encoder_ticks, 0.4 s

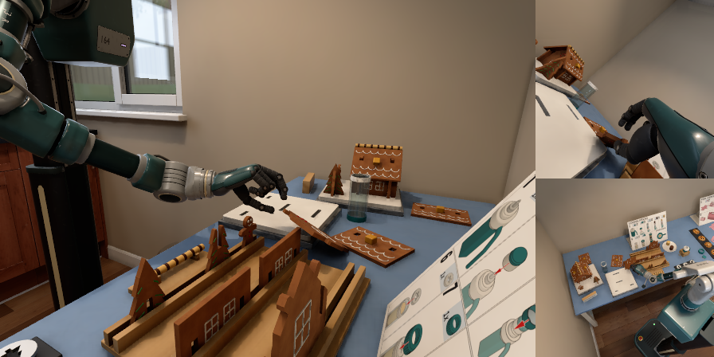R joints 21 45 -68 89 -78 -46 123, 562 -159 95, 78 4 -62, 61 21 77, 25, tips 15 27 124, 23 67 126, 7 67 125, -10 40 66, -22 40 59. Torso joints 845. Base. Camera 622 -772 308, -12 96 -25, 99 13 2
2284,2560,1272,3061,1160,1524,3443,25,15,27,124,23,67,126,7,67,125,-10,40,66,-22,40,59,845,0,0,2048

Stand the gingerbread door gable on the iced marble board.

2302,2515,1238,2941,987,1476,3563,25,15,27,124,23,67,126,7,67,125,-10,40,66,-22,40,59,845,0,0,2048
